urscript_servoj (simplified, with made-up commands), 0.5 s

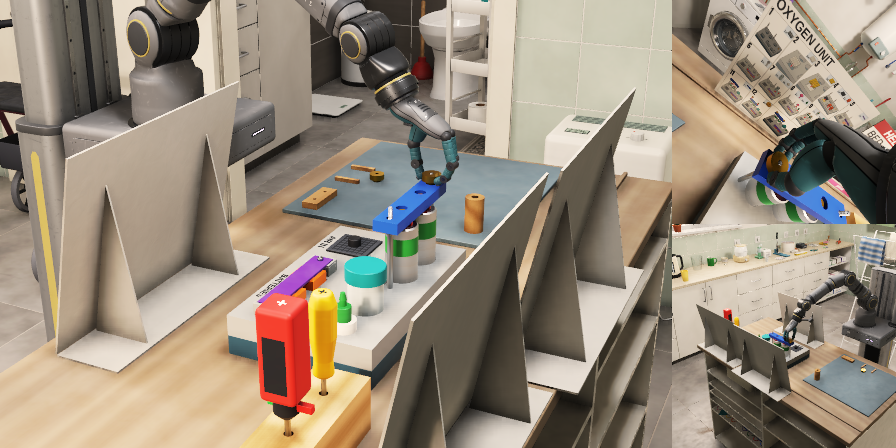R joints 18 40 1 78 9 26 -14, 624 -151 178, -1 1 -100, 98 -18 -2, 20, tips 11 24 104, 21 56 105, 5 56 105. Torso joints 583. Base. Camera 1118 -1451 689, -41 82 -39, 90 44 -1
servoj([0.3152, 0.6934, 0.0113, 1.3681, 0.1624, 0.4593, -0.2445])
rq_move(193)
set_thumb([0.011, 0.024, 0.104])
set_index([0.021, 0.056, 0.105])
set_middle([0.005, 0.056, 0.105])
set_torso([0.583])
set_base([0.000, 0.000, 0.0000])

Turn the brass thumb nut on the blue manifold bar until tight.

servoj([-0.2292, 0.8134, -0.6290, 1.3181, 0.0885, 0.5927, 0.6349])
rq_move(245)
set_thumb([0.016, 0.052, 0.092])
set_index([0.018, 0.040, 0.100])
set_middle([0.005, 0.043, 0.099])
set_base([0.000, 0.000, -0.0002])
